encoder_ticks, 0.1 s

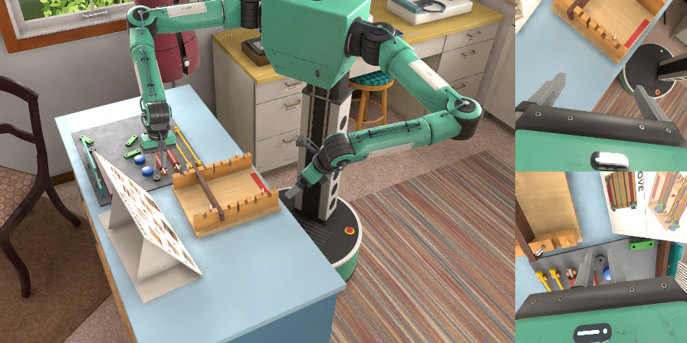R joints 92 42 -115 93 83 -65 -5, 638 -264 130, 10 -5 -99, 85 -51 11, 22. L joints 76 61 -83 104 108 -67 -55, 562 245 237, -2 -53 -85, -100 4 1, 110. Torso joints 777. Base. Camera 1602 760 1267, -64 -41 -65, -54 84 0
3093,2521,740,3100,2993,1309,1987,22,2917,2741,1105,3228,3279,1284,1417,110,777,0,0,2048

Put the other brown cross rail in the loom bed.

3095,2567,725,3080,2974,1332,1932,22,2913,2739,1103,3226,3277,1288,1414,110,781,0,0,2048
